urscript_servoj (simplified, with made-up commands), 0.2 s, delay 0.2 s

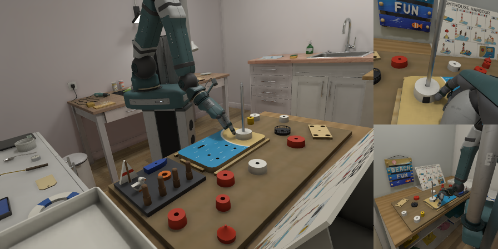R joints -65 28 143 -37 43, 214 420 918, -26 42 -87, 85 53 0, 44, tips 15 6 124, 15 86 125, 6 43 74. Torso joints 670. Base. Camera 1003 603 1239, -86 -39 -34, -37 92 -12
servoj([-1.1417, 0.4894, 2.4887, -0.6435, 0.7566])
rq_move(138)
set_thumb([0.015, 0.006, 0.124])
set_index([0.015, 0.086, 0.125])
set_middle([0.006, 0.043, 0.074])
set_torso([0.670])
set_base([0.000, 0.000, 0.0000])

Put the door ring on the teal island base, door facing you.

servoj([-1.1313, 0.4933, 2.4773, -0.6354, 0.7549])
rq_move(135)
set_index([0.015, 0.089, 0.126])
set_middle([0.006, 0.044, 0.073])
set_base([0.000, 0.000, -0.0001])
